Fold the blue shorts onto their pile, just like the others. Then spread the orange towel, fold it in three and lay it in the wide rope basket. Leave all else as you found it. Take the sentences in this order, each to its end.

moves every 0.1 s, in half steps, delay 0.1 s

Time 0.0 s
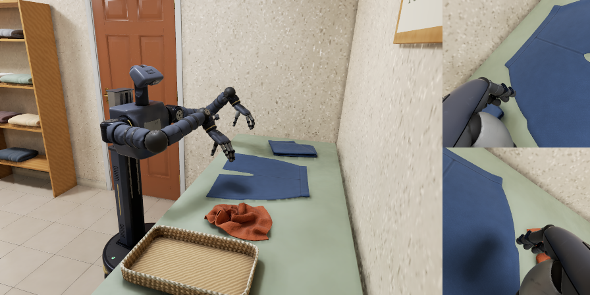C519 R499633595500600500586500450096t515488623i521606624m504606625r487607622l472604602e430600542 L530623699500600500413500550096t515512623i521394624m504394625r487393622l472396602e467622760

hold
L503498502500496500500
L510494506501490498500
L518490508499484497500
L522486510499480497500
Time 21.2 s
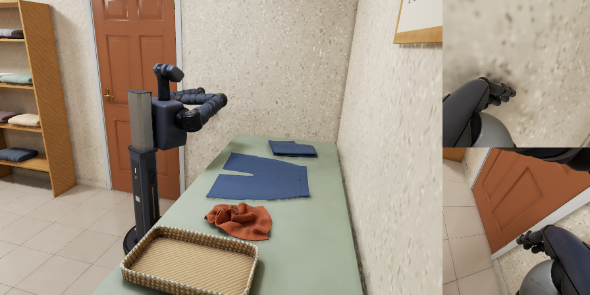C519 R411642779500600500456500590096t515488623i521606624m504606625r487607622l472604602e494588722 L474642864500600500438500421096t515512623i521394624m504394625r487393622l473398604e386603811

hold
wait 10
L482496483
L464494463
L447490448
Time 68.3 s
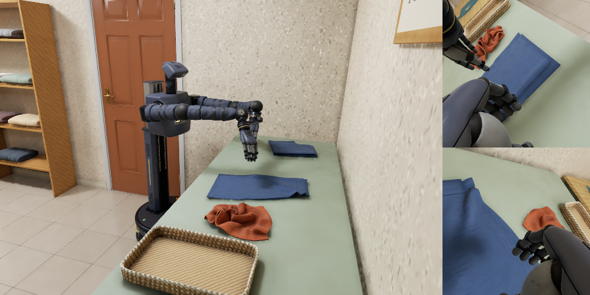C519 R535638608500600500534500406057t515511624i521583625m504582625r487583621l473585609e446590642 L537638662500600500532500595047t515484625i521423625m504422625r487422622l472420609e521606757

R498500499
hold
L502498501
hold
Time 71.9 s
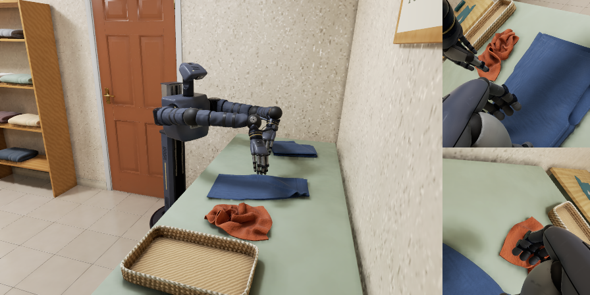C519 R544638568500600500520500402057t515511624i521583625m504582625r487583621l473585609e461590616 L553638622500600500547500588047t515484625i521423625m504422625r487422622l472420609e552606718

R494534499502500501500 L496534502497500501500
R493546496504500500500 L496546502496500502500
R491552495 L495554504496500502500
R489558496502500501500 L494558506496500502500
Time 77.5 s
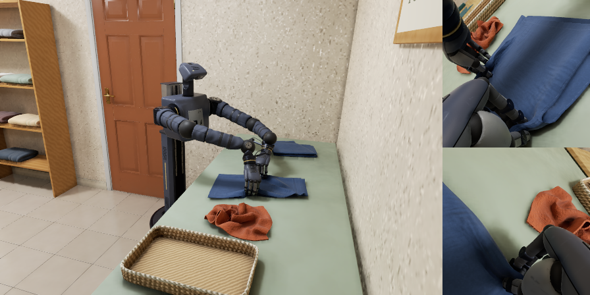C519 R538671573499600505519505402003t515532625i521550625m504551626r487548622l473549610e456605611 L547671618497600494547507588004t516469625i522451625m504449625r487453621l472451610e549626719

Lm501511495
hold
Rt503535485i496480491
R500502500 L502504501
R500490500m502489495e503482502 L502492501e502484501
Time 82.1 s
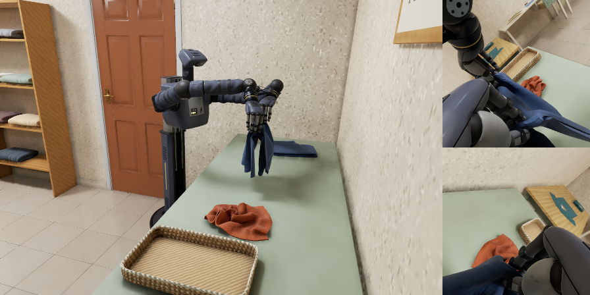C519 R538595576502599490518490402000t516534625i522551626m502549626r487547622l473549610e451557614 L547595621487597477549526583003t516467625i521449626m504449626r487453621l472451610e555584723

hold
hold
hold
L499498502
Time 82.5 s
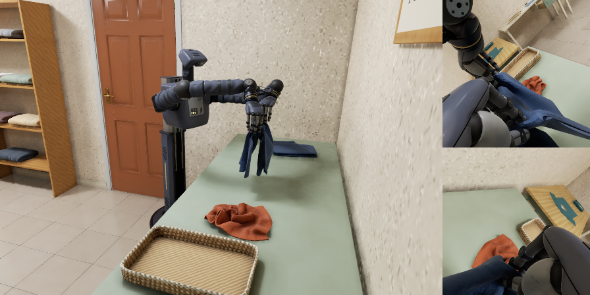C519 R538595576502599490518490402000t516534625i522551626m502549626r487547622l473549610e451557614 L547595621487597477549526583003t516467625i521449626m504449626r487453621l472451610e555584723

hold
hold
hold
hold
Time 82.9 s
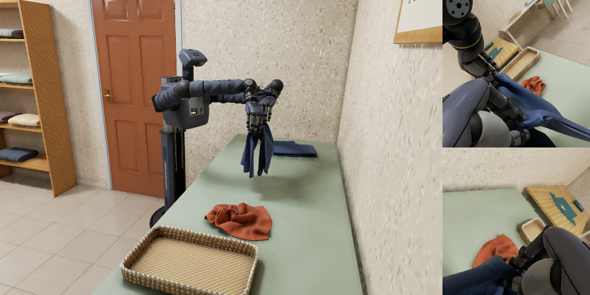C519 R538595576502599490518490402000t516534625i522551626m502549626r487547622l473549610e452557614 L547595621487597478549526583003t516467625i521449626m504449626r487453621l472451610e555584723

hold
hold
hold
hold
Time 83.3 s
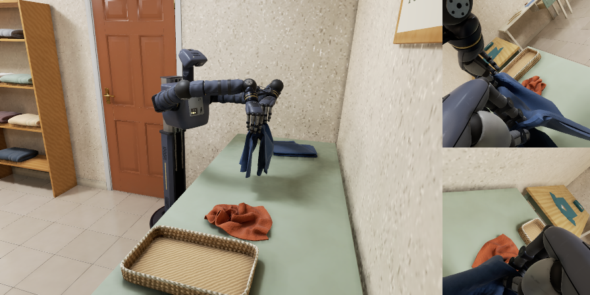C519 R538595576502599490518490402000t516534625i522551626m502549626r487547622l473549610e452557614 L547595621487597478549526583003t516467625i521449626m504449626r487453621l472451610e555584723

hold
hold
hold
hold
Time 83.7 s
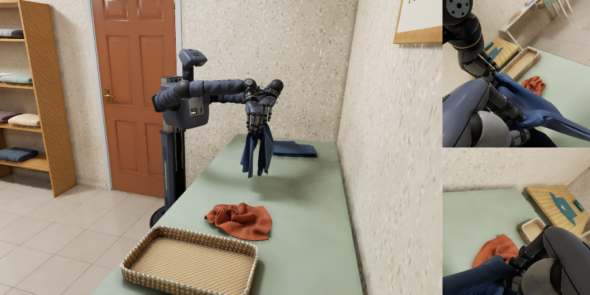C519 R538595576502599490518490402000t516534625i522551626m502549626r487547622l473549610e452557614 L547595621487597477549526583003t516467625i521449626m504449626r487453621l472451610e555584723

hold
hold
hold
hold
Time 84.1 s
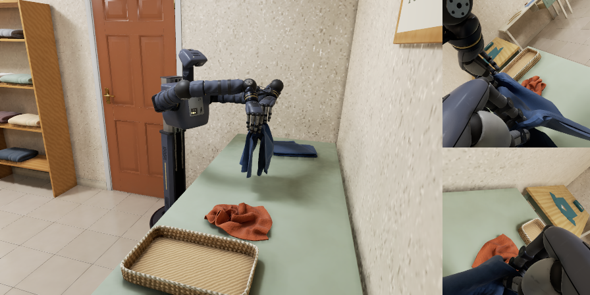C519 R538595576502599490518490402000t516534625i522551626m502549626r487547622l473549610e452557614 L547595621487597477549526583003t516467625i521449626m504449626r487453621l472451610e555584723

hold
hold
hold
hold
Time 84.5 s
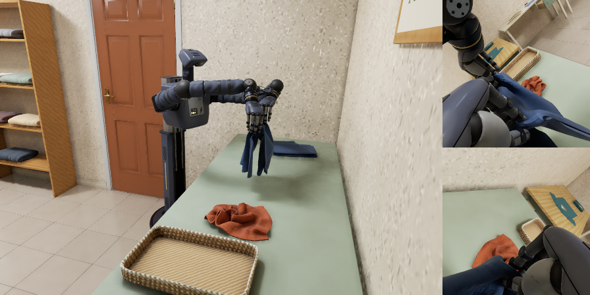C519 R538595576502599490518490402000t516534625i522551626m502549626r487547622l473549610e451557614 L547595621487597477549526583003t516467625i521449626m504449626r487453621l472451610e555584723

hold
hold
hold
hold
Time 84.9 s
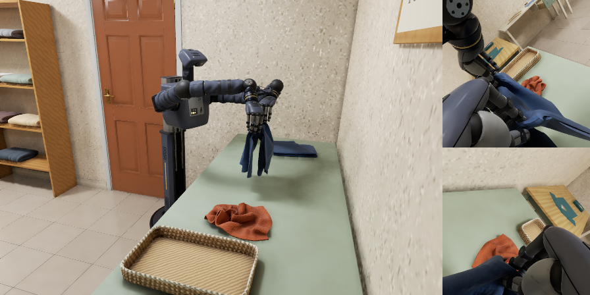C519 R538595576502599490518490402000t516534625i522551626m502549626r487547622l473549610e451557614 L547595621487597477549526583003t516467625i521449626m504449626r487453621l472451610e555584723

hold
hold
hold
hold
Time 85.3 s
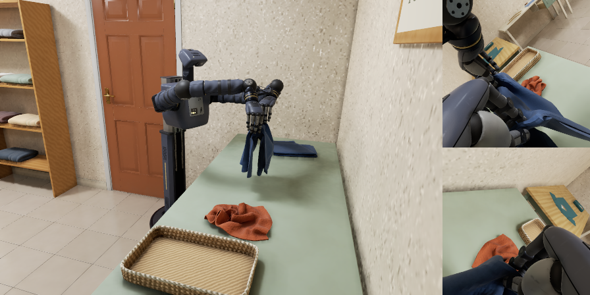C519 R538595576502599490518490402000t516534625i522551626m502549626r487547622l473549610e451557614 L547595621487597477549526583003t516467625i521449626m504449626r487453621l472451610e555584723

hold
hold
hold
hold
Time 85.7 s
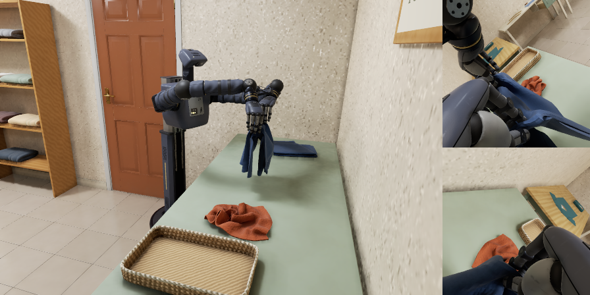C519 R538595576502599490518490402000t516534625i522551626m502549626r487547622l473549610e451557614 L547595621487597477549526583003t516467625i521449626m504449626r487453621l472451610e555584723

hold
hold
hold
hold
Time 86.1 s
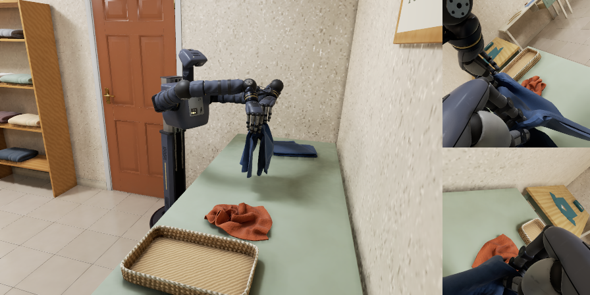C519 R538595576502599490518490402000t516534625i522551626m502549626r487547622l473549610e452557614 L547595621487597477549526583003t516467625i521449626m504449626r487453621l472451610e555584723

hold
hold
hold
hold
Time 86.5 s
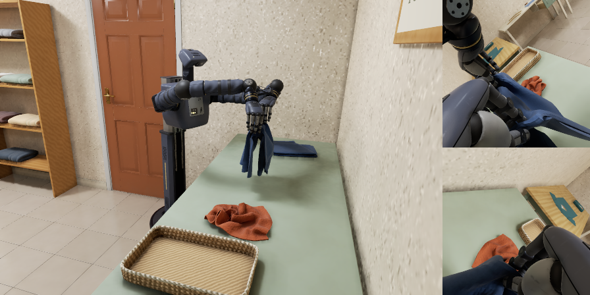C519 R538595576502599490518490402000t516534625i522551626m502549626r487547622l473549610e451557614 L547595621487597477549526583003t516467625i521449626m504449626r487453621l472451610e555584723

hold
B500500503
B500500510
B500500521
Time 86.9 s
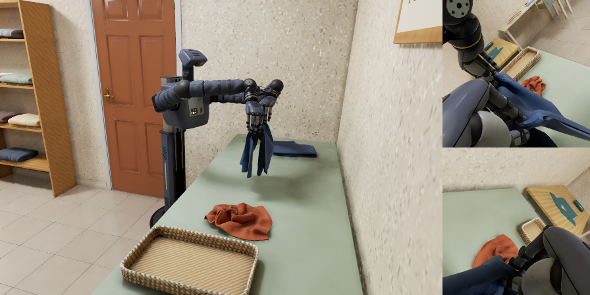C519 R538595576502599490518490402000t516534625i522551626m502549626r487547622l473549610e452557614 L547595621487597477549526583003t516467625i521449626m504449626r487453621l472451610e555584723

R502498504 L502498504 B500500531
B500500540
R504498505 B500500548
R502498504 L501498503 B500500555
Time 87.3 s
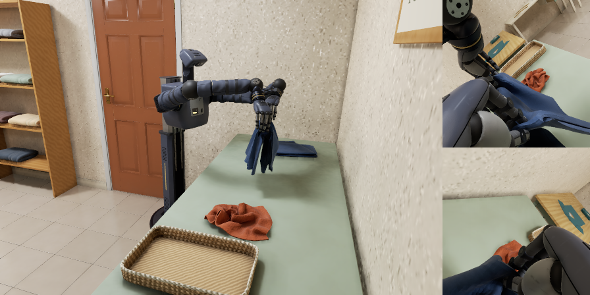C519 R551595585503599490526490404000t516534625i522551626m502549626r487547622l473549610e462557616 L556595631489597477542526587003t516467625i521449626m504449626r487453621l472451610e556584733

L500498504 B500500562
B500500568
B500500574
R500498504 L501498503 B500500578
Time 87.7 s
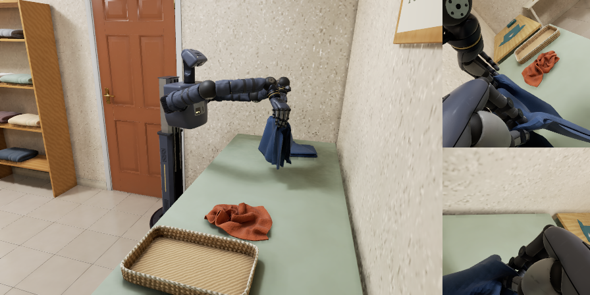C519 R576595608504599491543490410000t516535625i522551626m502548626r487547622l473549610e483557623 L573595655493597475525526593003t515467625i521449626m504449626r487453621l472451610e554584755

B500500580
B500500582
B500500583
B500500583
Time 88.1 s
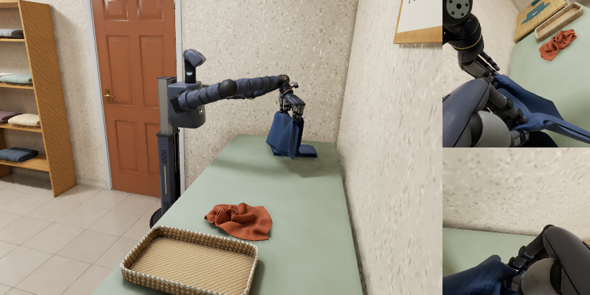C519 R602595646506599492563490423000t517535625i522551626m502548626r487547622l473549610e508557638 L588595690499597474503526596003t515467625i521449626m504449626r487453621l472451610e546584783

B500500581
B500500578
L497498501 B500500573
B500500568
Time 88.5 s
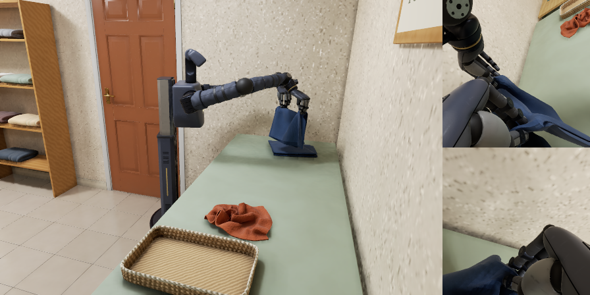C519 R618595688508599494579490440000t517535625i522551626m502548625r487547622l473549610e529557658 L594595728505597474479526594003t514467625i521449626m504449626r487453621l472451610e531584808

B499500562
B499500556
R498498496 L499498497 B500500548
B501500539
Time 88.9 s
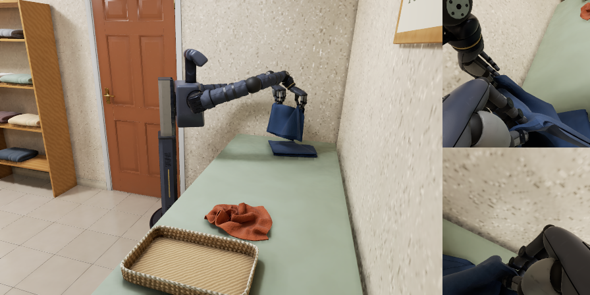C519 R623595724509599495589490456000t517535625i522551626m502547625r487547622l473549610e541557677 L592595758510597476462526589003t514467625i521449626m504449626r487452621l472451610e515584825

R500498496 L500500496 B500500530
B500500521
L498498496 B500500511
R499498495 L498496496
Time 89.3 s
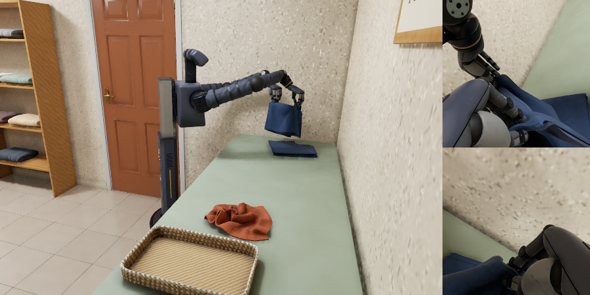C519 R623595742509599496593490465000t517535625i522551626m502547625r487547622l473549610e546557687 L589595773512597477454526585003t513467625i521449626m504449626r487452621l472451610e506584832

hold
hold
hold
hold
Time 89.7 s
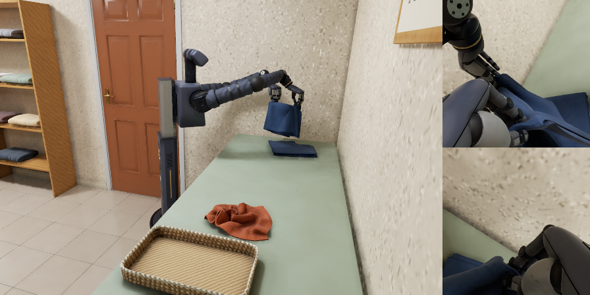C519 R624595742510599496593490465000t517535625i522551626m502547625r487547622l473549610e547557687 L589595773513597477453526585003t513467625i521449626m504449626r487452621l472451610e506584832

hold
hold
hold
hold
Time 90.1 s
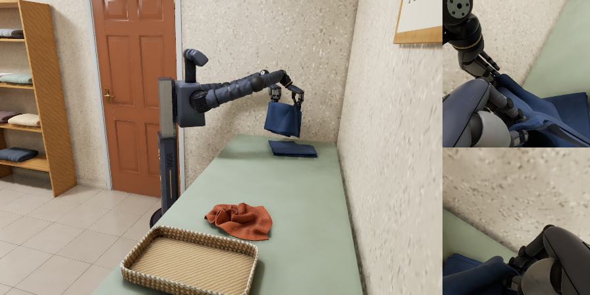C519 R623595742510599496593490465000t517535625i522551626m502547625r487547622l473549610e547557687 L589595773513597477453526585003t513467625i521449626m504449626r487452621l472451610e506584832

hold
hold
hold
hold
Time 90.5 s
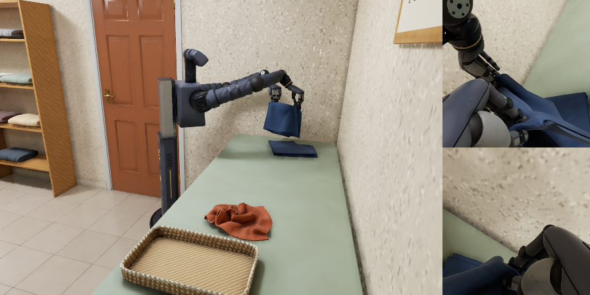C519 R623595742510599496593490465000t517535625i522551626m502547625r487547622l473549610e547557687 L589595773513597477453526585003t514467625i521449626m504449626r487452621l472451610e506584832

hold
hold
hold
hold
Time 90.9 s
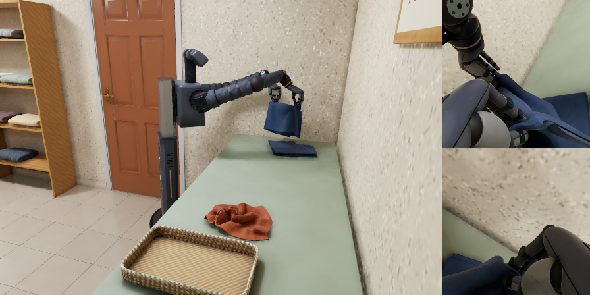C519 R623595742510599496593490465000t517535625i522551626m502547625r487547622l473549610e547557687 L589595773513597477453526585003t514467625i521449626m504449626r487452621l472451610e506584832

hold
hold
hold
hold
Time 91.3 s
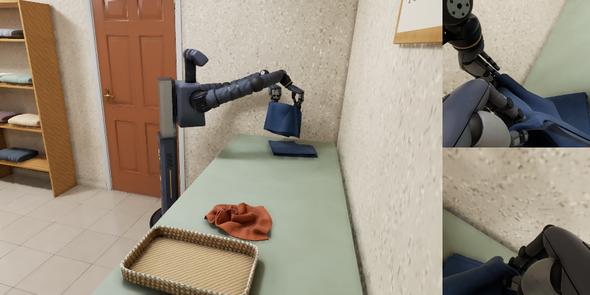C519 R623595742510599496593490465000t517535625i522551626m502547625r487547622l473549610e547557687 L589595773513597477453526585003t514467625i521449626m504449626r487452621l472451610e506584832

hold
hold
hold
hold
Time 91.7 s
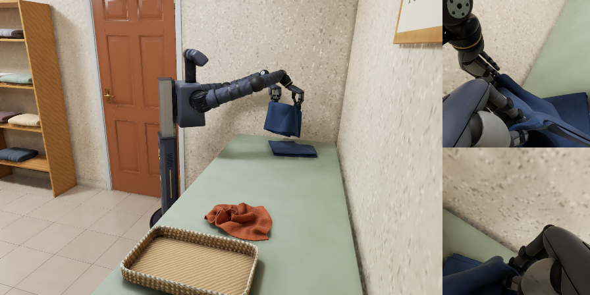C519 R623595742510599496593490465000t517535625i522551626m502547625r487547622l473549610e547557687 L589595773513597477453526585003t514467625i521449626m504449626r487452621l472451610e506584832

hold
hold
hold
hold
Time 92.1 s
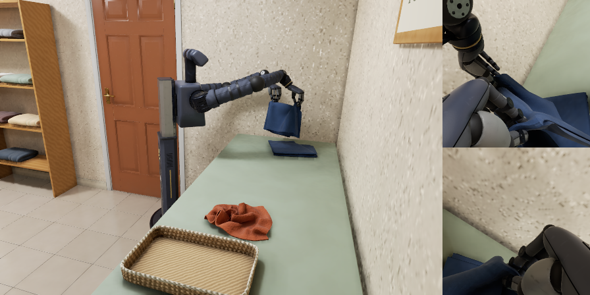C519 R623595742510599496593490465000t517535625i522551626m502547625r487547622l473549610e547557687 L589595773513597477453526585003t514467625i521449626m504449626r487452621l472451610e506584832

hold
hold
hold
hold
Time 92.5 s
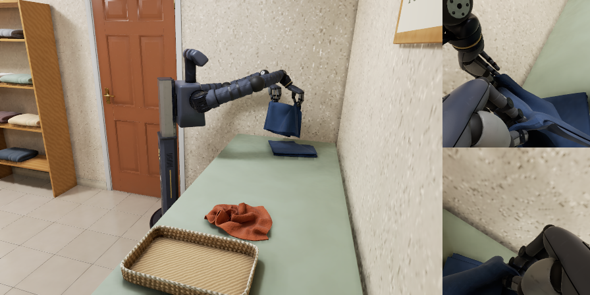C519 R623595742510599496593490465000t517535625i522551626m502547625r487547622l473549610e547557687 L589595773513597477453526585003t514467625i521449626m504449626r487452621l472451610e506584832

hold
hold
hold
hold
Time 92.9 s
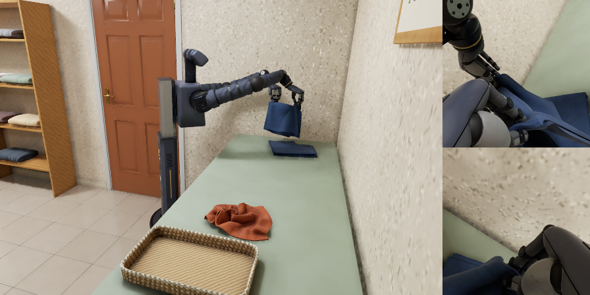C519 R623595742510599496593490465000t517535625i522551626m502547625r487547622l473549610e547557687 L589595773513597477453526585003t514467625i521449626m504449626r487452621l472451610e506584832

hold
hold
hold
hold
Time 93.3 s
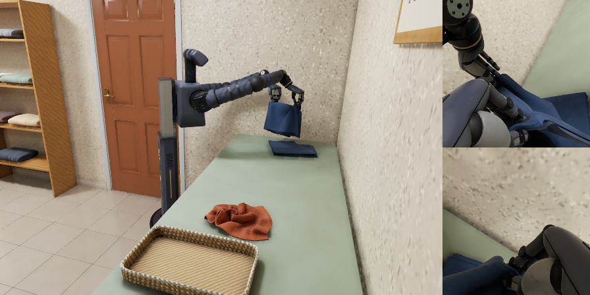C519 R623595742510599496593490465000t517535625i522551626m502547625r487547622l473549610e547557687 L589595773513597477453526585003t514467625i521449626m504449626r487452621l472451610e506584832

hold
hold
hold
R503498506504496498500 L499500502501498498500
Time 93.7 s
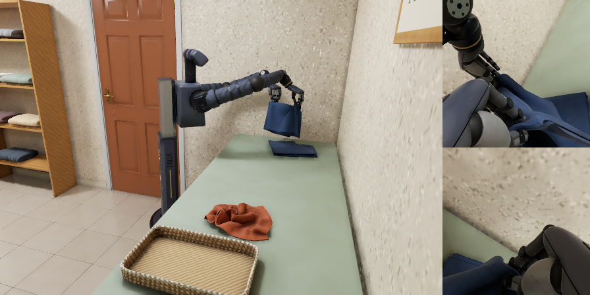C519 R623595742510599496593490465000t517535625i522551626m502547625r487547622l473549610e547557687 L589595773513597477453526585003t514467625i521449626m504449626r487452621l472451610e506584832

R508500514505492496500 L499500506503494495500
R510500519506490494500 L498500508504492493500
R509500524508488493500 L499500509504490493500
R512500528510486494500 L499502509504490493500
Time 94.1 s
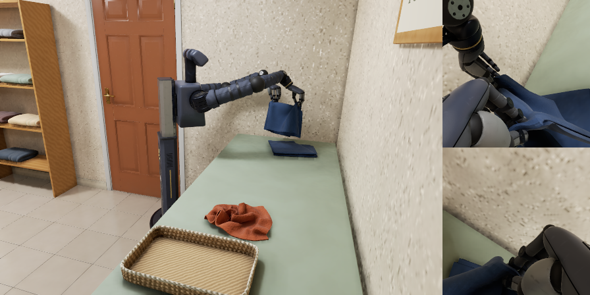C519 R625595745513599500595488470000t517535625i522551626m502547625r487547622l473549610e547558687 L589595774517596480451526583003t514467625i521449626m504449626r487452621l472451610e505584835

R515500527511486493500 L498502511507488492500
R517500531512486491500 L500502512507488492500
R516502532512484491500 L500500512505488491500
R516502537512482491500 L501500510506486490500
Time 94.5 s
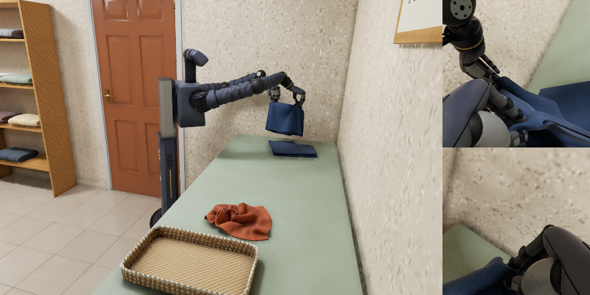C519 R629596752517598510597485479000t517535625i522551626m502547625r487547622l473549610e548560687 L590596777524596486445526580003t513467625i521449626m504449626r487452621l472451610e502584838

R517502538512482491500 L501502510506486490500
R517502538513482489500 L501500510507486488500
R516500540513482489500 L501502510509486489500
R515502541513480489500 L501500510508484491500
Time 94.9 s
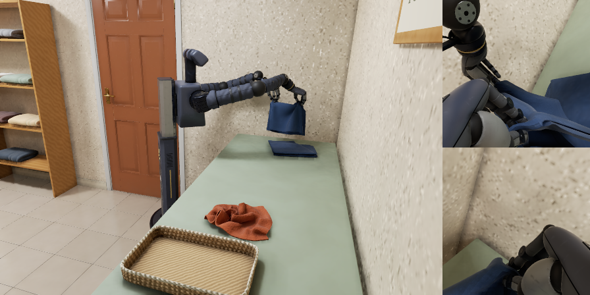C519 R633597761522595521597479491000t517535625i522551626m502547625r487547622l473549610e549564688 L591597780533594493439526575003t513467625i521449626m504449626r487452621l472451610e500584842

R517502542513480489500 L504500509506484490500
R516502540515482490500e503514511 L505502512506486490500
R515502539515482490500 L504502509506486490500
R513500538513482489500 L505502507508486491500e494492506
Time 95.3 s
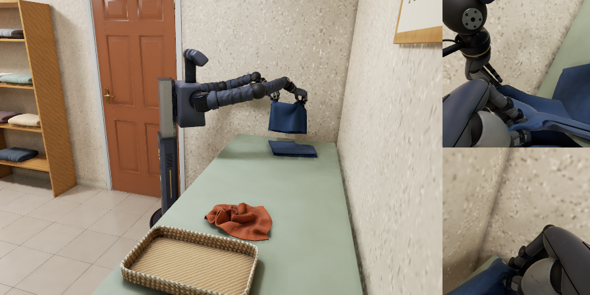C519 R637597770525591534596473502000t517535625i522551626m502547625r487547622l473549610e549568690 L592597782540592502433527569003t513467625i521449626m504449626r487452621l472451610e498583845

R511502537512484491500 L505502507508486491500e494490506
R511502534512484491500 L505502507508488491500e494494506
R512502532511484493500 L505500507505488491500
R509500528509486492500 L505500507505490491500
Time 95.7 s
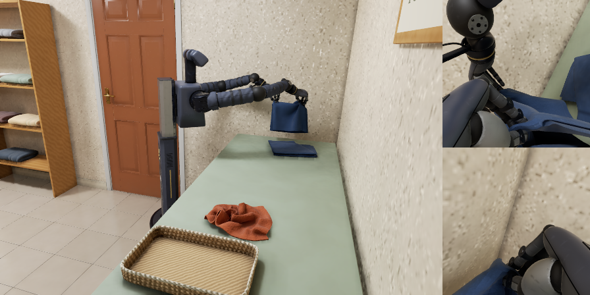C519 R639598778526586545593466511000t517535625i522551626m502547625r487547622l473549610e550572693 L593598784545589511429529564003t513467625i521449626m504449626r487452621l472451610e497582846

R508500526508488493500 L505500507505492491500
R508500523508490493500 L504500505504492493500
R505500519507492495500 L502500504503492495500
R503500511 L502500501
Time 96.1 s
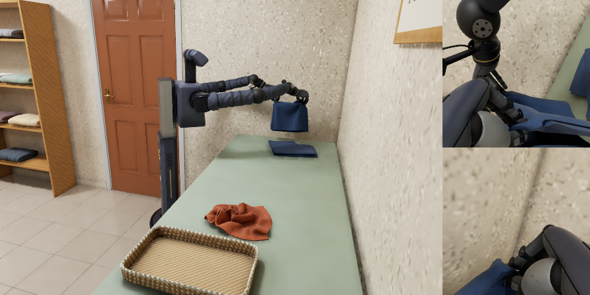C519 R641598784525582552591461517000t517535625i522551626m502547625r487547622l473549610e550576697 L595598786549586516426531560003t513467625i521449626m504449626r487452621l472451610e497582846

hold
R498498499501500498500
hold
hold
